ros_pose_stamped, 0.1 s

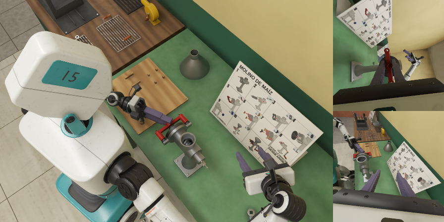R 341 -468 1157, 49 59 -64, 77 -64 0, 60. L 334 -131 999, 18 -98 0, 0 0 100, 26. Base. Camera -42 -536 2096, 33 36 -88, 62 -78 -9
right_pose: {position: {x: 0.3411, y: -0.4676, z: 1.1565}, orientation: {x: -0.821, y: -0.383, z: -0.382, w: 0.181}}
right_gripper: {position: 0.0600}
left_pose: {position: {x: 0.3342, y: -0.1308, z: 0.9989}, orientation: {x: 0.703, y: 0.066, z: 0.064, w: 0.705}}
left_gripper: {position: 0.0255}
base: {forward: 0.0000, left: 0.0000, turn_left: 0.000}

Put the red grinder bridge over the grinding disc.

right_pose: {position: {x: 0.3409, y: -0.4675, z: 1.1567}, orientation: {x: -0.821, y: -0.384, z: -0.382, w: 0.181}}
left_pose: {position: {x: 0.3335, y: -0.1357, z: 0.9999}, orientation: {x: 0.702, y: 0.066, z: 0.064, w: 0.706}}
left_gripper: {position: 0.0005}
